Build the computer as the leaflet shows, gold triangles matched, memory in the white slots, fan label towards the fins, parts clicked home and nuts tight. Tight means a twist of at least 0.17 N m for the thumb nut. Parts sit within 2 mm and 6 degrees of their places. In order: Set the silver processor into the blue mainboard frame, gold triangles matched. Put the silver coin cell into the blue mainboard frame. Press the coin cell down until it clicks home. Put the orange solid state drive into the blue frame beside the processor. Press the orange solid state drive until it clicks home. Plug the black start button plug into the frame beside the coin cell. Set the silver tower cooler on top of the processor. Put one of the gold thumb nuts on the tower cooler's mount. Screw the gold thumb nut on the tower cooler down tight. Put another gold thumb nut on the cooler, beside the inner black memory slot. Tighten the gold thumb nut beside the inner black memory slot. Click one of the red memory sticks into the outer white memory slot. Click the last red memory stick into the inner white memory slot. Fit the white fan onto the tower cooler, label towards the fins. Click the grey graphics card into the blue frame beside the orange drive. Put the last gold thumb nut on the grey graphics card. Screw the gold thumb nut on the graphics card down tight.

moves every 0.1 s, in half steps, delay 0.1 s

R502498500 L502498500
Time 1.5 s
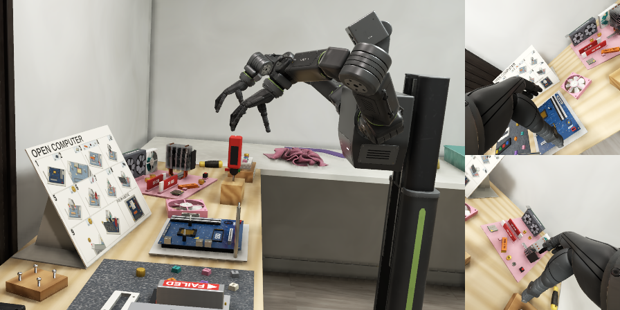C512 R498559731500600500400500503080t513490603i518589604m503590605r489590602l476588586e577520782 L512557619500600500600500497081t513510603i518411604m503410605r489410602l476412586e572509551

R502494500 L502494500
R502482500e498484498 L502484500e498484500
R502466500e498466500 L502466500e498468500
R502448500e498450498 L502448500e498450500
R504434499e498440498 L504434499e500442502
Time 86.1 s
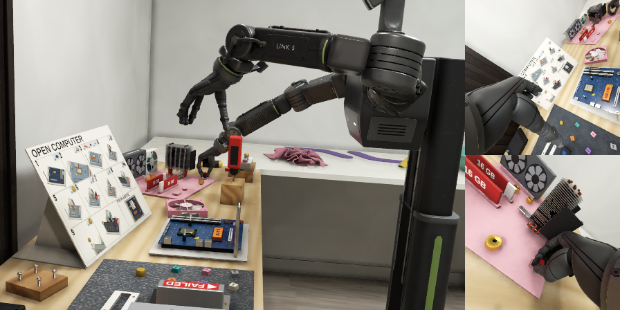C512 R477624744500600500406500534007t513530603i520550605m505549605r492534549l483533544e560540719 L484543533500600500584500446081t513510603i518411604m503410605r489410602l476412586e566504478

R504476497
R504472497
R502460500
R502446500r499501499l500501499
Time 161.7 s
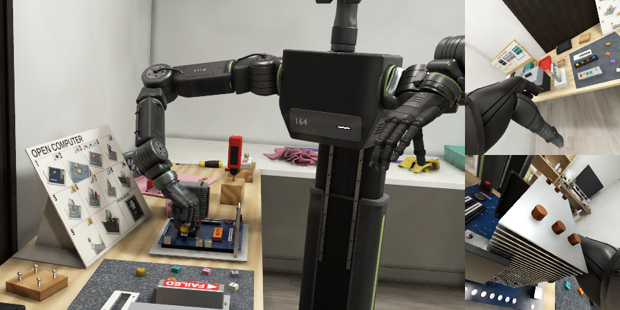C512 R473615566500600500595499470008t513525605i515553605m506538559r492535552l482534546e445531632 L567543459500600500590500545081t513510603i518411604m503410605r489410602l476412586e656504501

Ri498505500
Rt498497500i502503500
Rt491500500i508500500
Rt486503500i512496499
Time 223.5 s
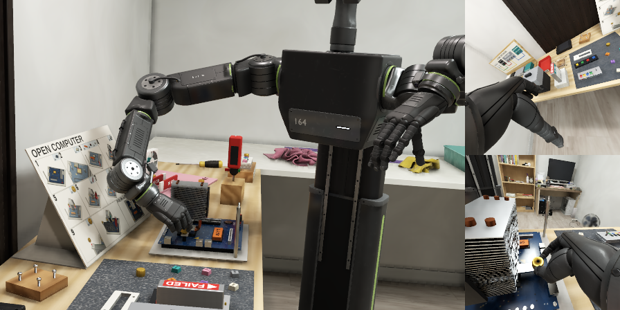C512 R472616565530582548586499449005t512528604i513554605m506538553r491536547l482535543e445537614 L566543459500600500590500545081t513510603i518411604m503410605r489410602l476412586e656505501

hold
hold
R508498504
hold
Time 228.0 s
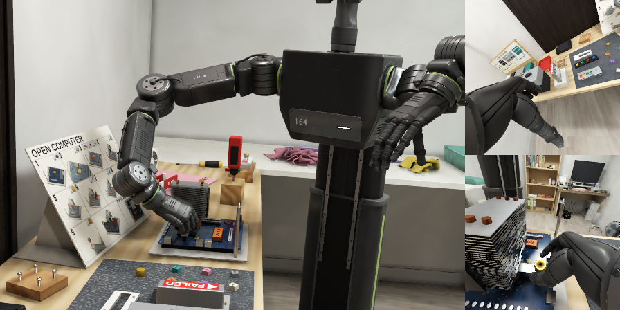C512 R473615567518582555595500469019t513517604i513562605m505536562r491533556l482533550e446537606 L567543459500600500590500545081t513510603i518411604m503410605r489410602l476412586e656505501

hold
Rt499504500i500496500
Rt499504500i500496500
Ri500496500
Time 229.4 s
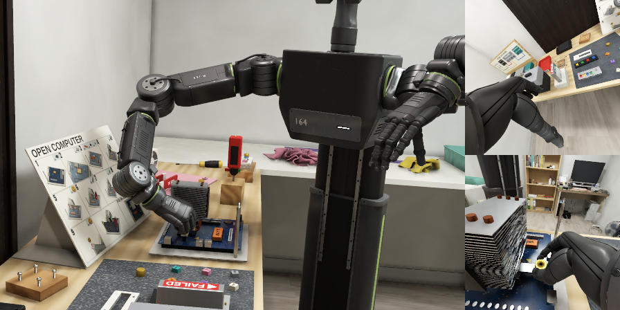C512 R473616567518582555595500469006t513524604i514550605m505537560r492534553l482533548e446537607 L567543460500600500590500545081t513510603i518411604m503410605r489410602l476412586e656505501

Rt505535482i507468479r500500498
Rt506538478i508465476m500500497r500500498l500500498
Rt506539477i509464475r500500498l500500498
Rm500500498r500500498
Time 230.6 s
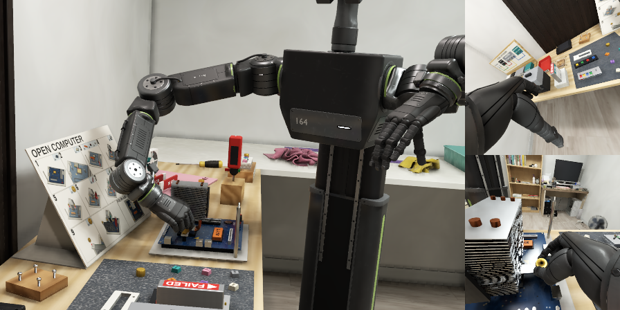C512 R473616567529582550587499451005t512527603i514552605m505538553r492535548l482535543e445537612 L567543460500600500590500545081t513510603i518411604m503410605r489410602l476412586e655504501

R493500495498534501500e497490531
R493500495498534501500
R493500495498526501500
Rt509534480
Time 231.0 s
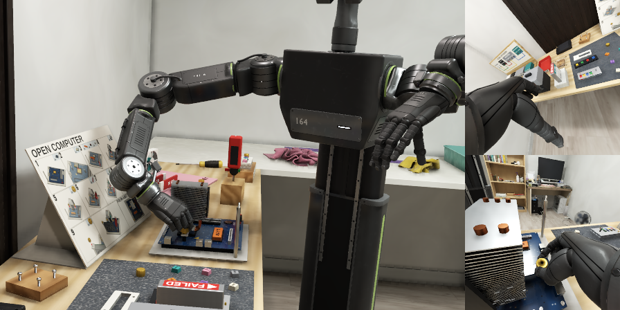C512 R473616567537582544577499437004t510528602i515552605m505538553r492536547l482535543e445536617 L567543460500600500590500545081t513510603i518411604m503410605r489410602l476412586e655504501

hold
hold
R491498489t504534479i507463474
hold
hold
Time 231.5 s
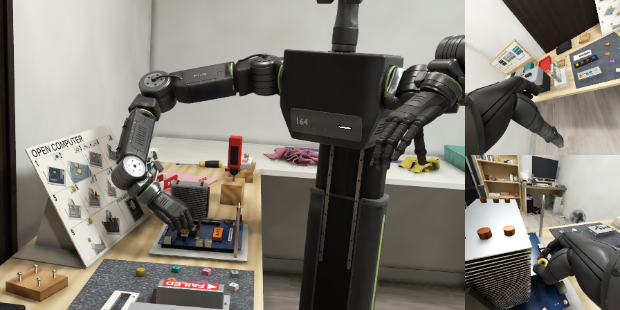C512 R473616568538582542575499433002t515530602i515551604m505538553r492536547l482535543e445536619 L567543460500600500590500545081t513510603i518411604m503410605r489410602l476412586e655504501

R491496489500494500500
R493496488500484500500
R491496486498474501500
R490498488498470501500t499527482i507465476
R491498495500468500500t497515490i508466475
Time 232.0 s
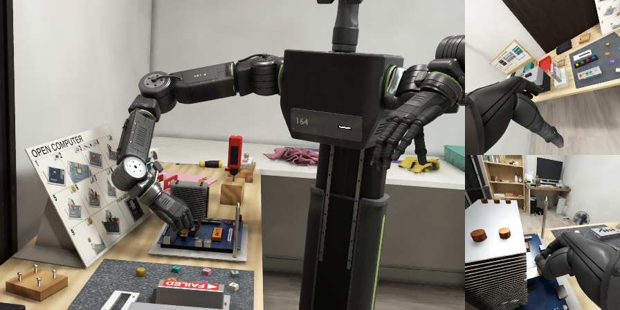C512 R474616567536582544579499438000t522547595i514546603m505538553r492536547l482535543e445537617 L568543460499600500590501545081t513510603i518411604m503410605r489410602l476412586e655504501

R492498499500470500500t497513492i508467476
R492496499498478501500
hold
Rt496513490
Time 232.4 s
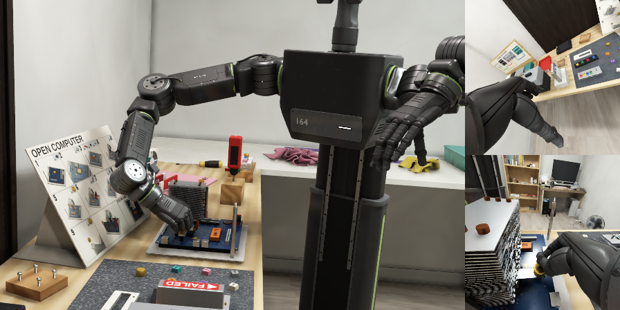C512 R473616566528582550588499452000t522549595i514543603m505538553r492536547l482535543e445537612 L567543459500600500590500545081t513510603i518411604m503410605r489410602l476412586e655504501

R493498501
R500500503t495510494i507472480m500501499r499501499l500501499
Rt493502499i504480486m500501498r499501498l500501498
Rt492495504i502488493
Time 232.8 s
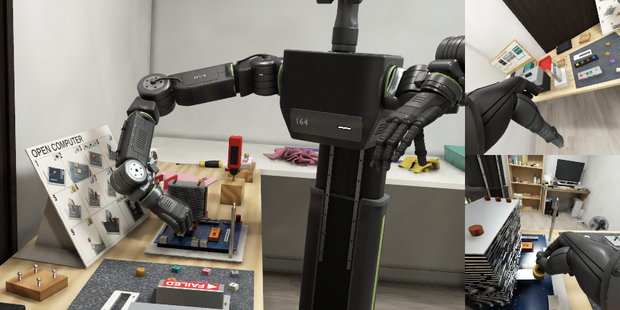C512 R473616566527582550589499454000t523550594i515539602m505538553r492536547l482535543e445537611 L567543459500600500590500545081t513510603i518411604m503410605r489410602l476412586e656505501

Rt492489506i500497497m500501498r500501498l500501499
Rt491483508i498506502m500501498r500501498l500501499
R497498503t491481508i497508503m500499501r500500501l500500501
Rm500498503r500499503l501498503
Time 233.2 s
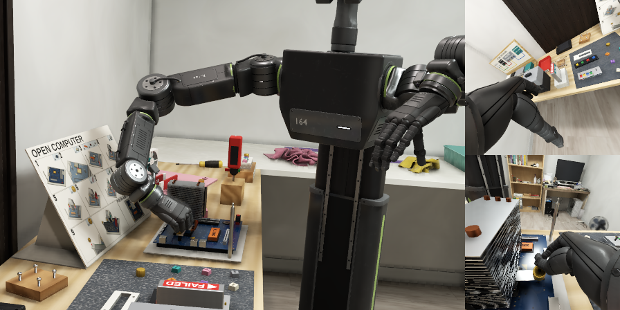C512 R473616566527582550589499454000t523545597i515540601m505539550r491537545l481537541e445537611 L567543459500600500590500545081t513510603i518411604m503410605r489410602l476412586e656505501

Rt492480506i497512503m500498512r500497511l501496509
R498496501t492485504
R497490503t493490504
R494480502t493494503i498503500m500500503
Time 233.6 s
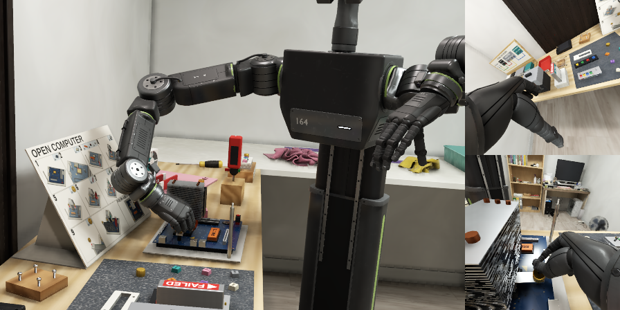C512 R474615566527582550589499454000t520536602i513552605m505536559r492534553l482533548e445537611 L567543459500600500590500545081t513510603i518411604m503410605r489410602l476412586e656505501

R494474502t494496502i498502500
R496474501t495499502i498502500
Rt497501501
R503490503t499503500
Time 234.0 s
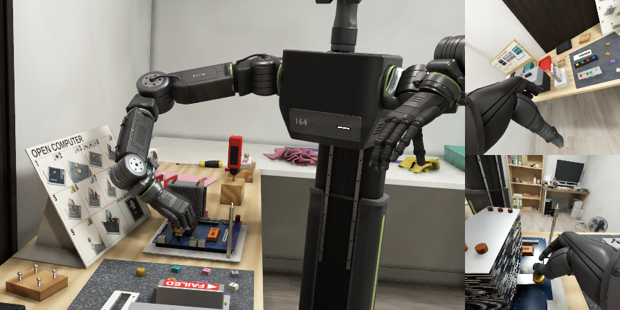C512 R473612566527583550589499454001t515532604i512555605m505536562r491534556l482533550e445536613 L567543459500600500590500545081t513510603i518411604m503410605r489410602l476412586e656505501

Rt500508497i500493498
Rt502523488i503476489m500500498r500500498l500500499
Rt499501500i499498500m499500500r501500500l500500501
Rr501500500
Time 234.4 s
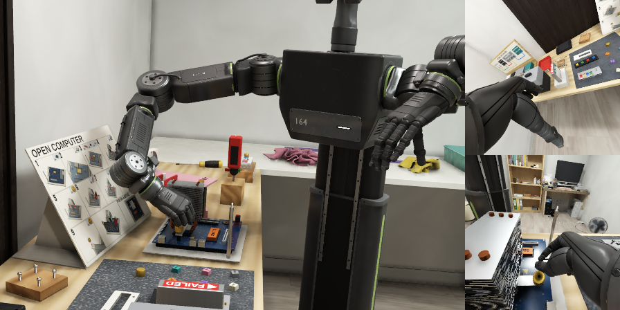C512 R473611566527582550589499454000t514540602i517549604m505536562r491534555l482533550e445535614 L567543459500600500590500545081t513510603i518411604m503410605r489410602l476412586e656505501

Ri489511503m500500501r500500501
Ri495500500
Rt500487501i498504500
Rt500482501i498509500
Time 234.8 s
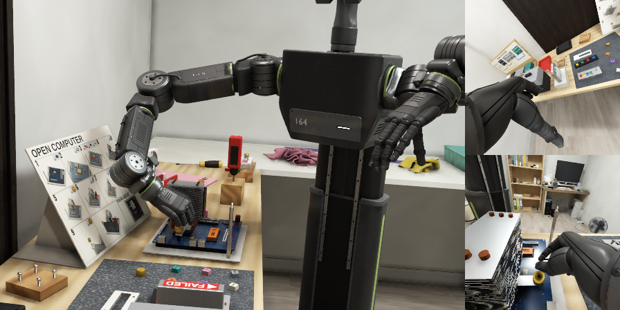C512 R473611566527582550589499454000t512537604i513553605m505537562r492534555l482533551e445535614 L567543459500600500590500545081t513510603i518411604m503410605r489410602l476412586e656505501

Rt500482500i498511500
hold
hold
hold
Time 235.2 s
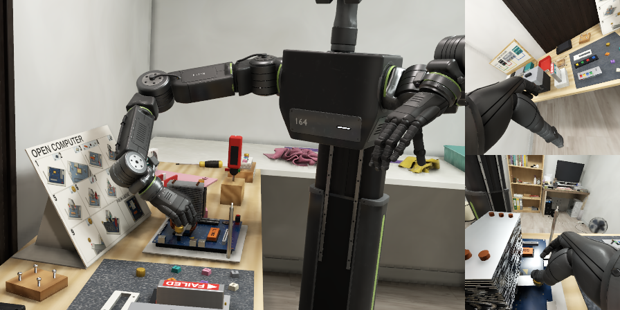C512 R473611566527582550589499454018t512519605i512563606m505537562r492534556l482533551e445535614 L567543459500600500590500545081t513510603i518411604m503410605r489410602l476412586e656505501

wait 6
R500498500
hold
hold
hold
hold
R494498502493494504500t500498500i499502499
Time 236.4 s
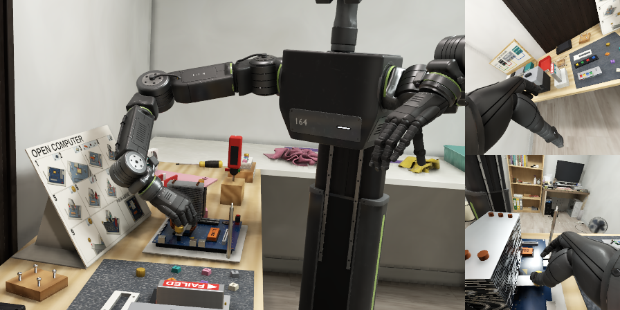C512 R473611566527582550589499454020t512517604i511564605m505537562r492534556l482533551e445535613 L567543459500600500590500545081t513510603i518411604m503410605r489410602l476412586e656505501

R488498505485486507500
R481498505478480511500
R481500505478480511500i500500501
R485506504484484508500i500499500
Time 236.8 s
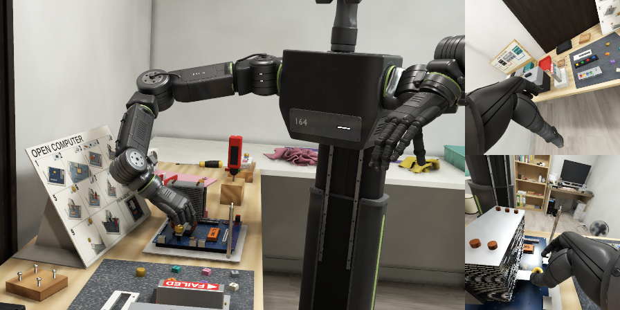C512 R471611566520587545592499460023t512515604i511566605m505537562r492534556l482533551e445534615 L567543459500600500590500545081t513510603i518411604m503410605r489410602l476412586e656505501

R491512505
R497518503496496501500i501499500
R500518503i501499500
hold
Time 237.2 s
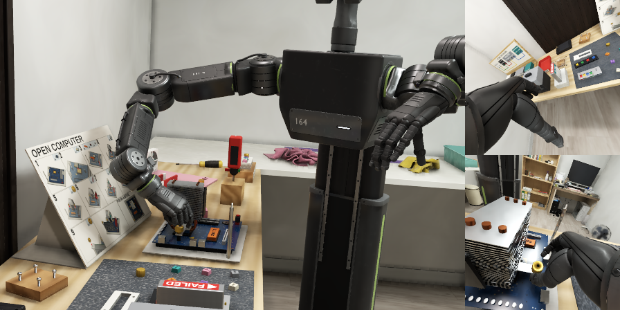C512 R469613566516590541594499465023t512515604i512565605m505537562r492534556l482533551e445534615 L567543459500600500590500545081t513510603i518411604m503410605r489410602l476412586e656505501

R501506502
Ri500499500
hold
hold
R500500503488500505500t500502500i500498500
